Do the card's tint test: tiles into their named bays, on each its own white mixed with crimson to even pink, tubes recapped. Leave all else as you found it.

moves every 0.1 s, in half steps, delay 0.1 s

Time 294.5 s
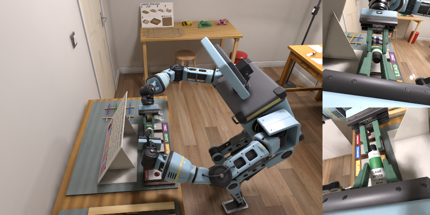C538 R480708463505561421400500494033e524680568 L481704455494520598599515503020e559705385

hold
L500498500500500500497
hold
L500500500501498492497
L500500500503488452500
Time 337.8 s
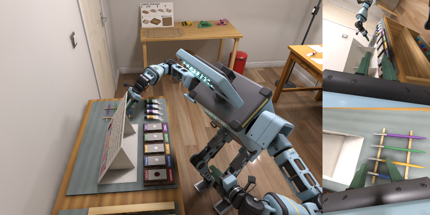C538 R437721526442577472456500590046e515688603 L551694386457520588521597489028e648704347

E456508
E423513
E400517
E396518
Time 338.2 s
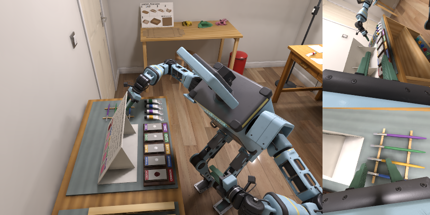C538 R437721526442577472456500590046e514688603 L550694386457520588521597489028e648704347

E413515
E444510
hold
hold
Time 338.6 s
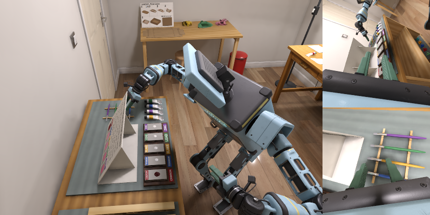C538 R437721526442577472456500590046e514688603 L550694386457520588521597489028e648704347

hold
hold
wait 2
R502502504500486500497
R505504508498468500500
